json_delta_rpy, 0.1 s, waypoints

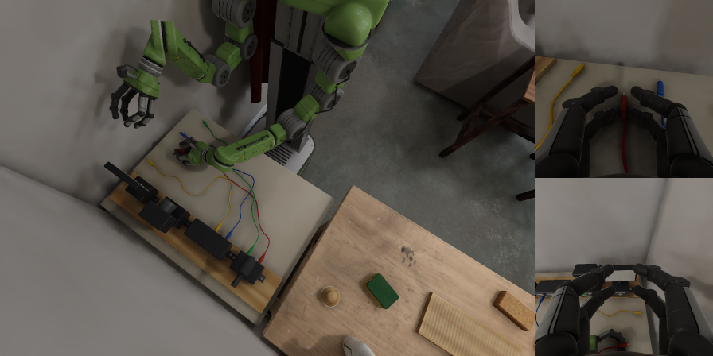R 607 -198 345, 86 0 -50, 0 -100 0, 27, tips 18 -21 146, 18 21 146, -18 21 147, -18 -21 147. L 517 -175 27, 11 -85 -51, -99 -13 0, 17, tips 18 17 146, 18 -17 147, -18 -16 146, -18 16 146. Base. Camera 746 356 1007, -31 -17 -93, -56 83 4

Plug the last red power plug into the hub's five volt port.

{"right": {"position": {"x": 0.2, "y": 0.7, "z": 0.0}, "middle": {"middle_x": 0.0, "middle_y": 0.2, "middle_z": -0.1}, "ring": {"ring_x": 0.0, "ring_y": -0.5, "ring_z": 0.0}}, "left": {"position": {"x": -0.2, "y": -0.1, "z": -1.1}, "rotation": {"roll": 0.1, "pitch": 0.1, "yaw": 0.0}, "grip": 0.10, "thumb": {"thumb_x": 0.0, "thumb_y": -3.9, "thumb_z": 1.1}, "index": {"index_x": 0.0, "index_y": 4.7, "index_z": 0.1}, "middle": {"middle_x": 0.0, "middle_y": 3.8, "middle_z": 1.0}, "ring": {"ring_x": 0.0, "ring_y": -3.8, "ring_z": 1.0}}, "base": {"forward": 0.1, "left": -0.1, "turn_left": 0.0}}
